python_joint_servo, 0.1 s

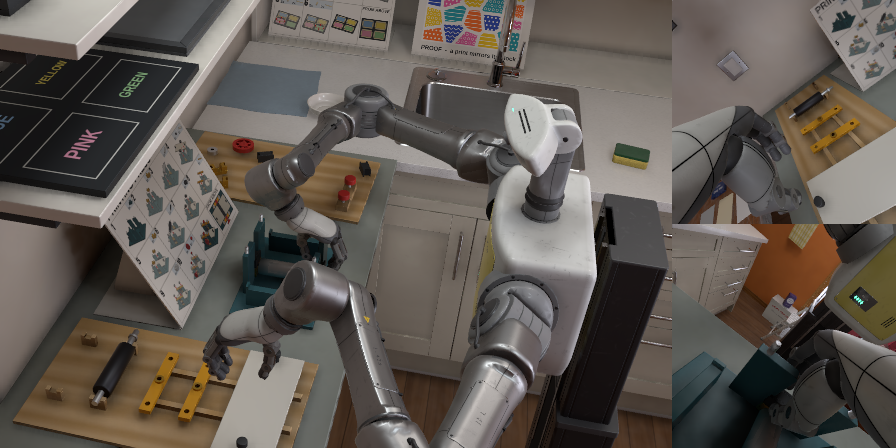R joints 77 48 -66 112 128 -102 -100, 465 -126 70, -3 1 -100, -100 -7 3, 27, tips 15 30 133, 25 74 135, 7 74 135, -12 74 131. L joints 35 90 -14 144 74 -83 65, 498 339 212, 1 0 -100, -100 0 -1, 46, tips 13 -20 134, 25 -82 136, 6 -82 135, -11 -83 131. Torso joints 728. Base. Camera 222 1268 1235, 12 -79 -60, -98 -20 6
right.servo_j([1.348, 0.832, -1.144, 1.953, 2.225, -1.774, -1.739])
right.gripper.move(0.027)
right.move_thumb(0.015, 0.030, 0.133)
right.move_index(0.025, 0.074, 0.135)
right.move_middle(0.007, 0.074, 0.135)
right.move_ring(-0.012, 0.074, 0.131)
left.servo_j([0.609, 1.577, -0.238, 2.512, 1.290, -1.440, 1.134])
left.gripper.move(0.046)
left.move_thumb(0.013, -0.020, 0.134)
left.move_index(0.025, -0.082, 0.136)
left.move_middle(0.006, -0.082, 0.135)
left.move_ring(-0.011, -0.083, 0.131)
torso.move(0.728)
base.move(0.000, 0.000, 0.000)

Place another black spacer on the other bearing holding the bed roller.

right.servo_j([1.346, 0.829, -1.147, 1.946, 2.225, -1.776, -1.742])
right.gripper.move(0.035)
right.move_thumb(0.013, 0.021, 0.136)
right.move_index(0.025, 0.073, 0.135)
right.move_middle(0.007, 0.073, 0.135)
right.move_ring(-0.012, 0.073, 0.131)
left.servo_j([0.612, 1.574, -0.241, 2.510, 1.289, -1.442, 1.133])
left.move_ring(-0.011, -0.082, 0.131)
